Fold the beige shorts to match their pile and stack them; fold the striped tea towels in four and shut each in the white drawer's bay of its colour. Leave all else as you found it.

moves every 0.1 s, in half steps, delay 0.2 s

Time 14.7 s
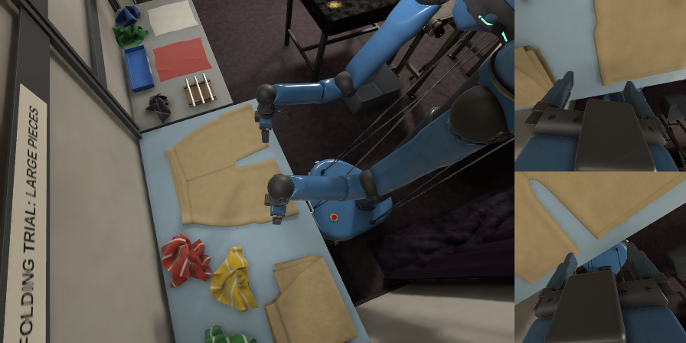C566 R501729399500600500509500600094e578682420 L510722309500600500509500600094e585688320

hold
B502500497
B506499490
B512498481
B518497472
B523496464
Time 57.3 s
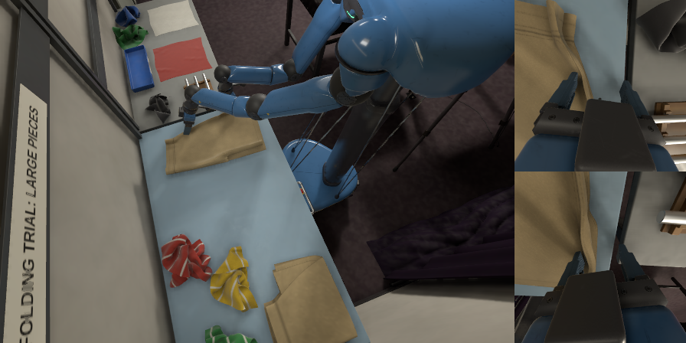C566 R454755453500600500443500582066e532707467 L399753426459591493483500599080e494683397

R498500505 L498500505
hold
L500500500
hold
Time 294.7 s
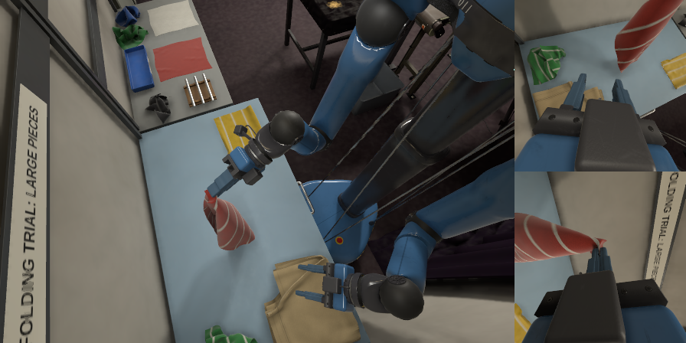C566 R467638297424544453463410477003e544676359 L521674249424564513517500599051e615682284

hold
hold
hold
hold
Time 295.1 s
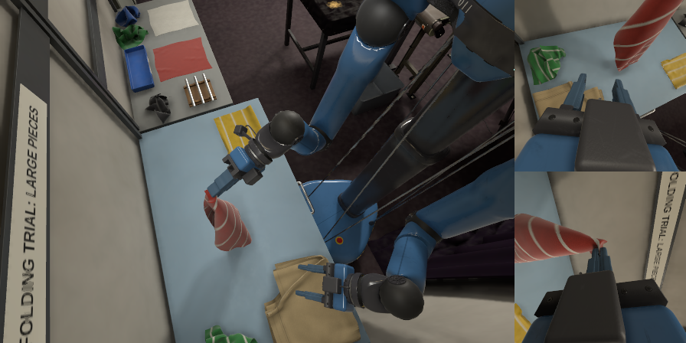C566 R467638297424544453463410477003e544676359 L521674249424564513517500599051e615682284

hold
hold
hold
hold
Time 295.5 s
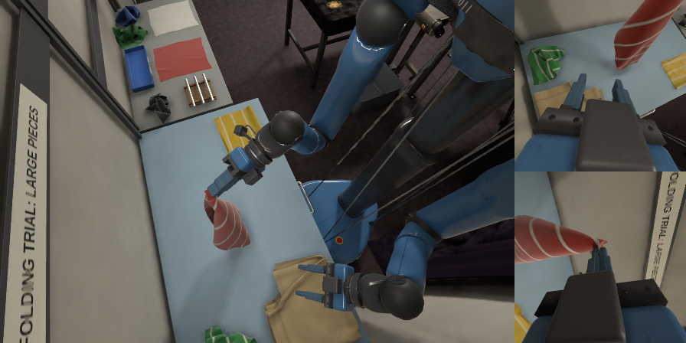C566 R467638297424544453463410477003e544676359 L521674249424564513517500599051e615682284

hold
hold
hold
hold
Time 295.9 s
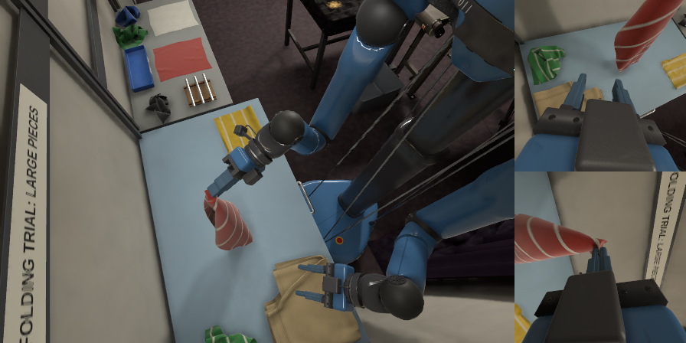C566 R467638297424544453463410477003e544676359 L521674249424564513517500599051e615682284

hold
hold
hold
hold
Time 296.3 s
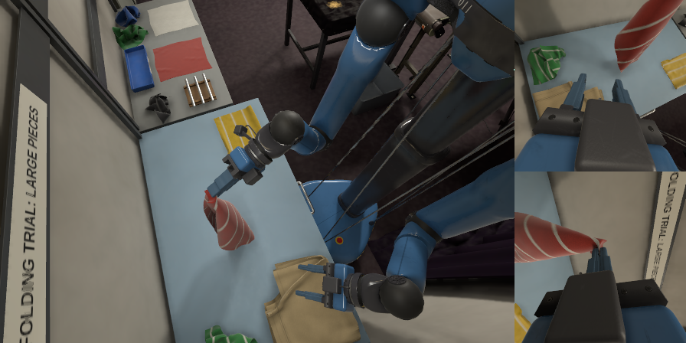C566 R467638297424544453463410477003e544676359 L521674249424564513517500599051e615682284

hold
hold
hold
hold
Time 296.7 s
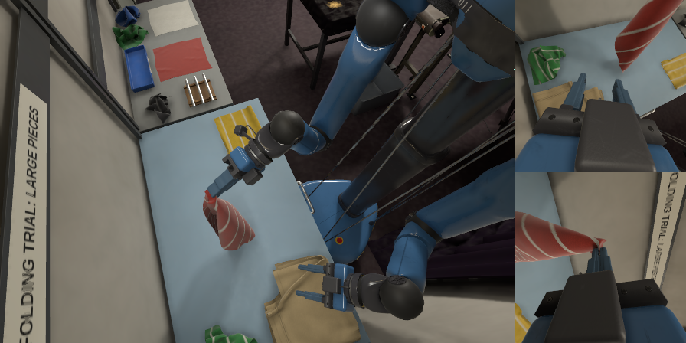C566 R467638297424544453463410477003e544676359 L521674249424564513517500599051e615682284

hold
hold
R500498500501500502500
R500498500502498504500
R500500500505496504500
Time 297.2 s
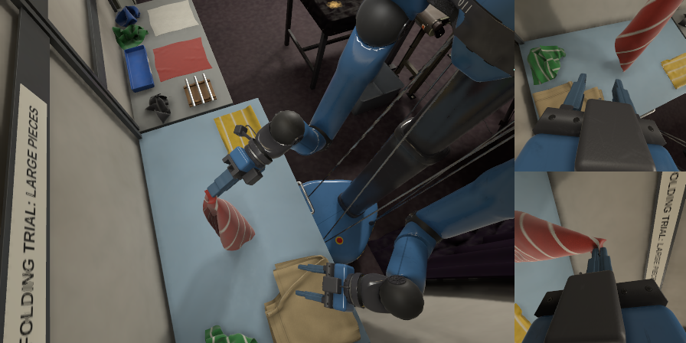C566 R467638297424544453463410477003e544676359 L521674249424564513517500599051e615682284

R499500503506496503500
R499498503507494505500
R498498501509492509500
R500498500512490509500
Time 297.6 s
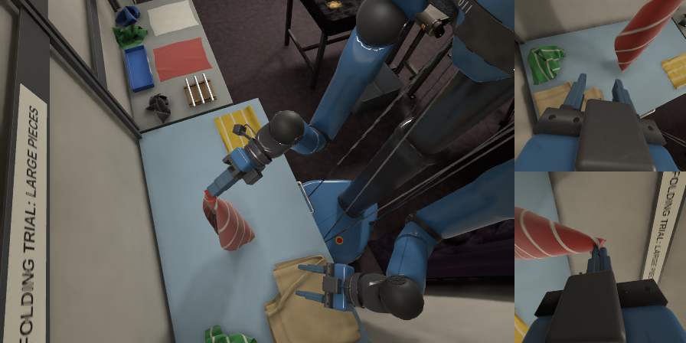C566 R467637297424544452466410472003e544676359 L521674249424564513517500599051e615682284

R500498500513490511500
R498498501516490512500
R498498501517488514500
R498498501517486514500
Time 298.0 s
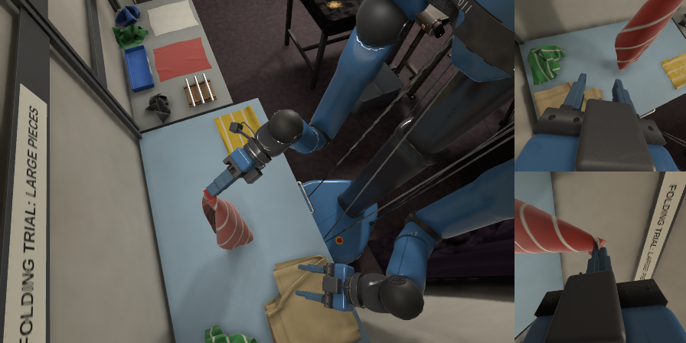C566 R467637297424542451476411462003e545677360 L521674249424564513517500599051e615682284

R498498501518486513500
R499498503518486513500
R499498503517486514500
R498498501518486516500
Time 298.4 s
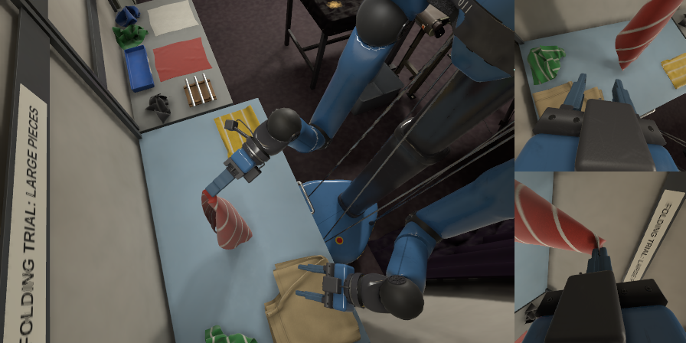C566 R466637297425541448489415448003e545677361 L521674249424564513517500599051e615682284

R496496502519486515500
R498498501519486515500
R498498501518488516500
R498498501517488514500
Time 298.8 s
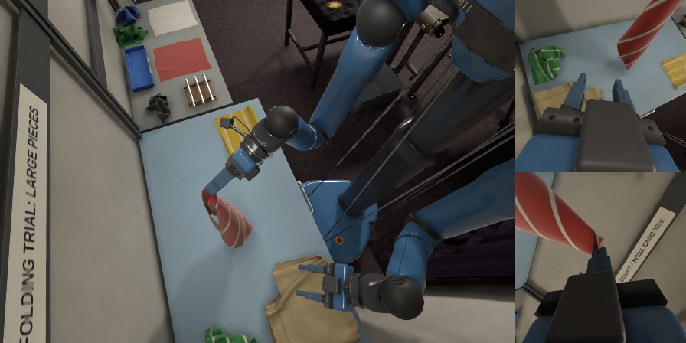C566 R466636298426540446505423436003e544677362 L521674249424564513517500599051e615682284

R498496501518486513500
R498496501519486515500
R498498501519486515500
R498498501517486514500
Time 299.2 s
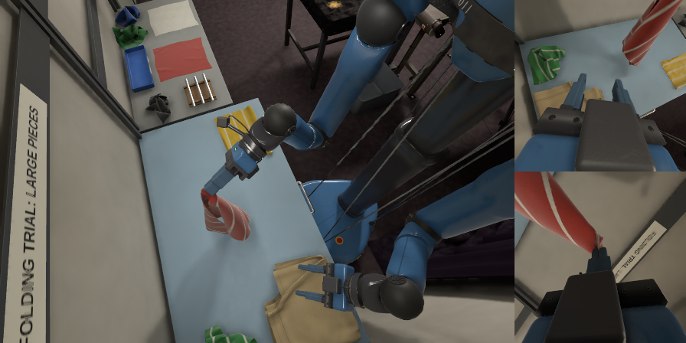C566 R465636298427539444520434428003e544677362 L521674249424564513517500599051e615682284

R497498504517486514500
R499498503517488514500
R498498501516488512500
R498498501515488510500
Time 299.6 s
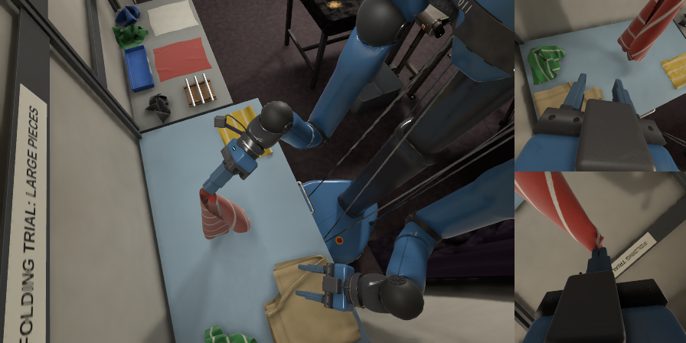C566 R465636298429539442535447422003e543677363 L521674249424564513517500599051e615682284

R498498501515490510500
R498498501513490511500
R500498500512490509500
R500498500511492508500
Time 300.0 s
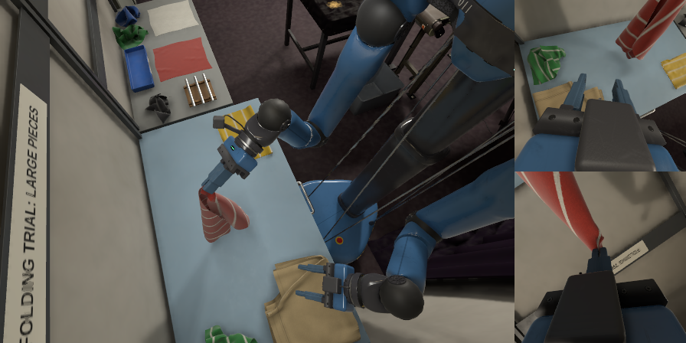C566 R464635298430540440545460420003e542677363 L521674249424564513517500599051e615682284

R498498501508494507500
R498498501507496505500
R501498502505496504500
R501500502504496503500
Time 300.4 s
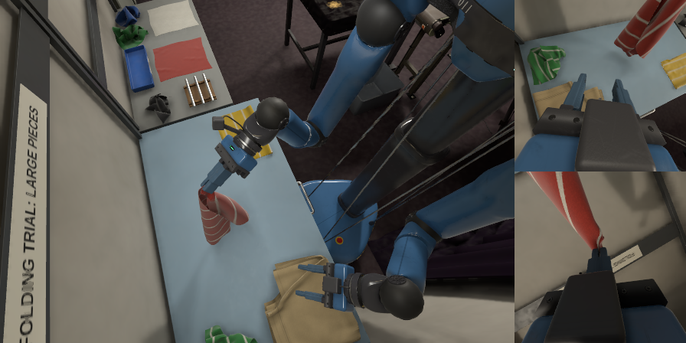C566 R464635298432540439552469421003e541676363 L521674249424564513517500599051e615682284

R500500500
R500498500501500502500
hold
hold
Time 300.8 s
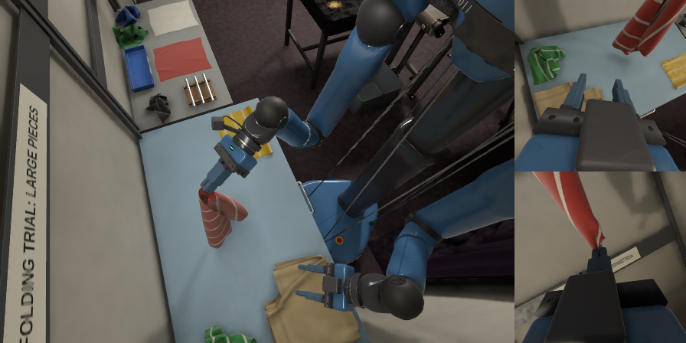C566 R464635298432541439554471421003e541676363 L521674249424564513517500599051e615682284

hold
hold
hold
hold
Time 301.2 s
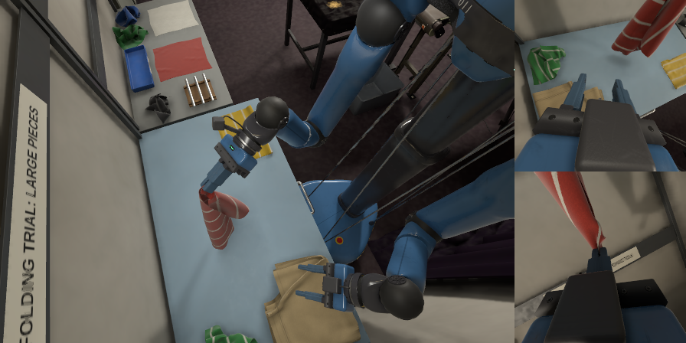C566 R464635298432540439554472421003e541676363 L521674249424564513517500599051e615682284

hold
hold
hold
hold
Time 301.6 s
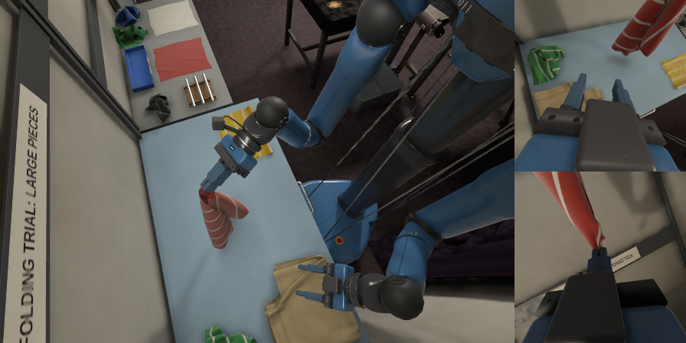C566 R464635298432540439554472421003e541676363 L521674249424564513517500599051e615682284

hold
hold
hold
hold
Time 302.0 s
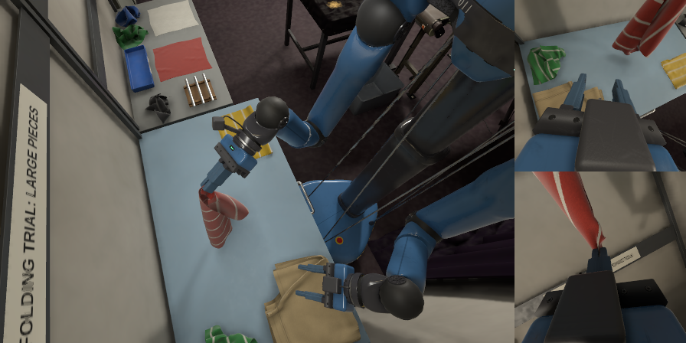C566 R464635298432540439554472421003e541676363 L521674249424564513517500599051e615682284

hold
hold
hold
hold
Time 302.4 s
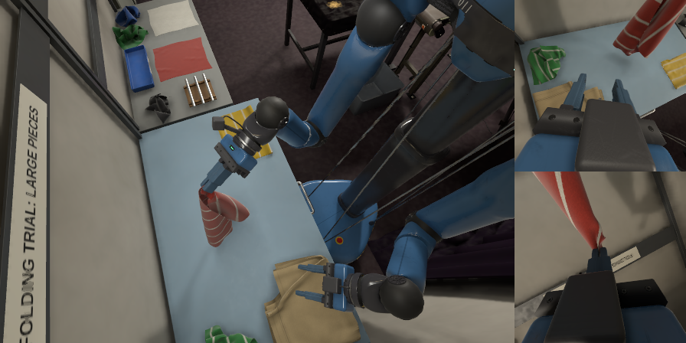C566 R464635298432540439554472421003e541676363 L521674249424564513517500599051e615682284

hold
hold
hold
hold
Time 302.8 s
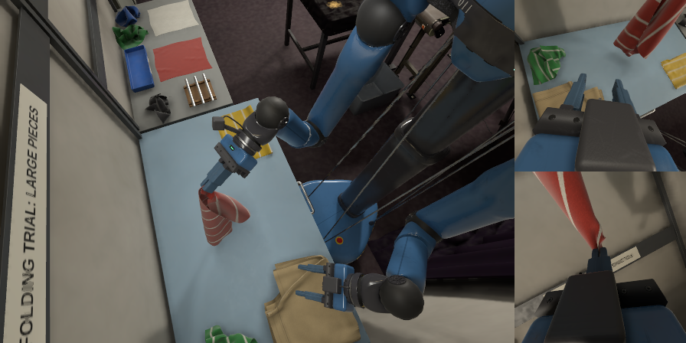C566 R464635298432540439554472421003e541676363 L521674249424564513517500599051e615682284

hold
hold
hold
hold
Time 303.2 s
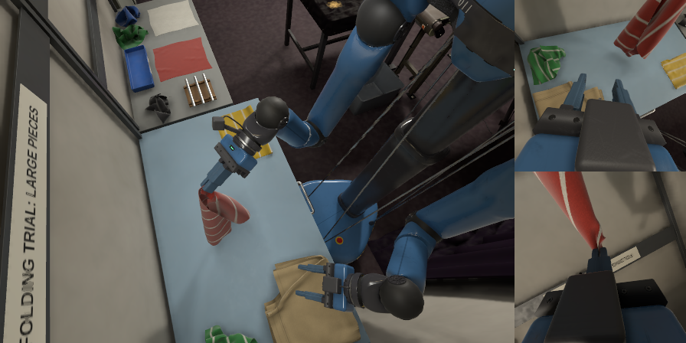C566 R464635298432540439554472421003e541676363 L521674249424564513517500599051e615682284

hold
L496504500501504502503
L487508500501510502506
L477516499502516504500
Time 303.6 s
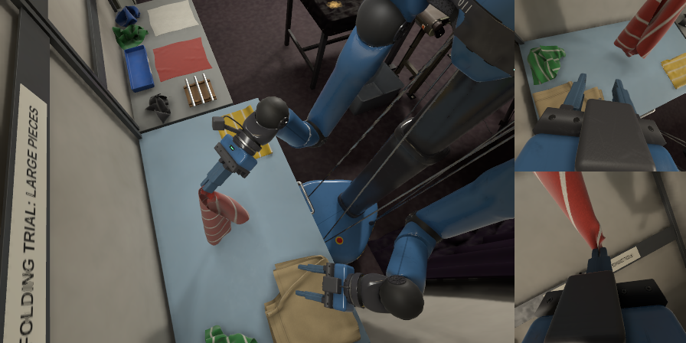C566 R464635298432540439554472421003e541676363 L521674249424564513517500599051e615682284

L469524501503524505509
L462528502504528507500
L460530501506528506504
L459530500505530504500
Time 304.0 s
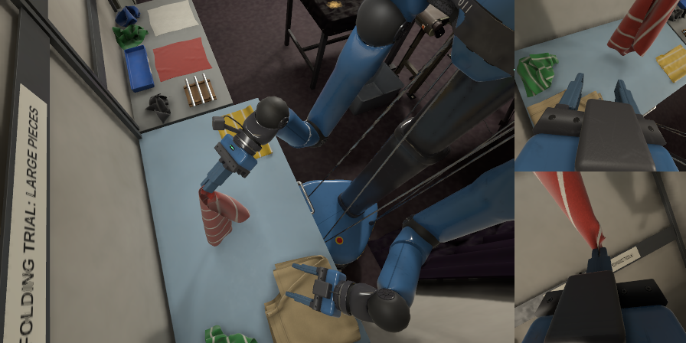C566 R464635298432540439554472421003e541676363 L514679250426561528534499594060e610681280

L457530500503530505500
L458530502504530507500
L460530501504530507505
L460528501504528507500
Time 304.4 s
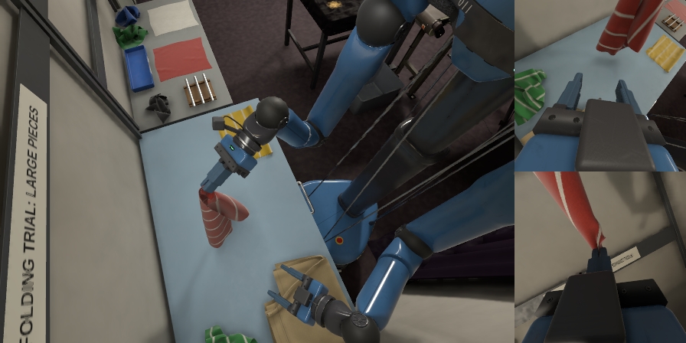C566 R464635298432540439554472421003e541676363 L505686249431557545553498585064e604679274

L459528500504528507500
L459530500503530505500
L461530499503528505500
L464528501505526504500
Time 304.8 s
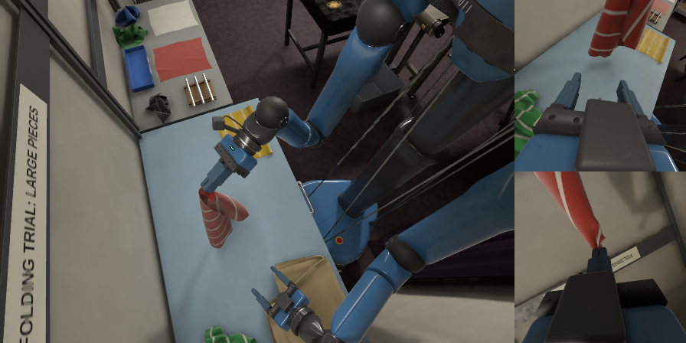C566 R464635298432540439554472421003e541676363 L496692249440551561571498570069e593675266

L469522501503522505500
L478516501502516504500
L487510500501510502500
hold
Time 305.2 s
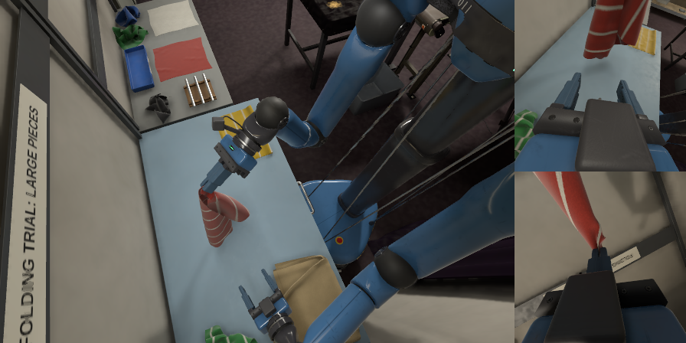C566 R464635298432540439554472421003e541676363 L488698249451547573583500555069e581666257

L500500500
hold
hold
hold
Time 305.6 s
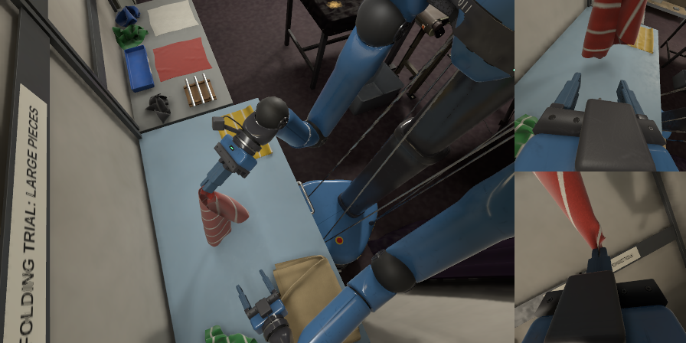C566 R464635298432540439554472421003e541676363 L487699250453547575585500553069e577663255

hold
L501500502
R501498502500502500500 L502502504500498500497
R499496503500504500500 L502502508503496501497
R500496504501504502500 L502504512504496503500
R498496505501506502500 L501506515505494504500
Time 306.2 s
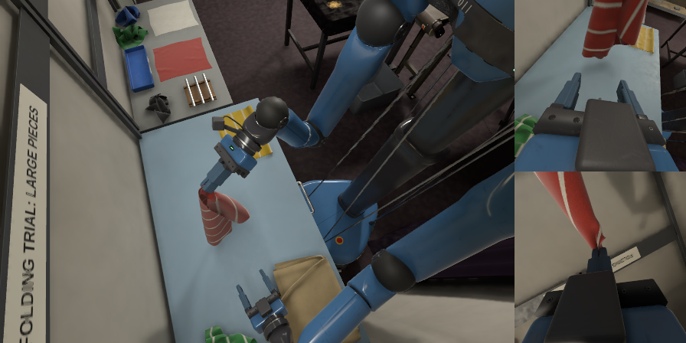C566 R464635298431540439554472420003e541676363 L487699250453547575584500554069e578664255

R499494507498508501500 L502508520506492506500
R499494507498510501500 L501508522507492505500
R498494508499510503500 L503510526507492505500
R498492508501510502500 L504510528507490505500
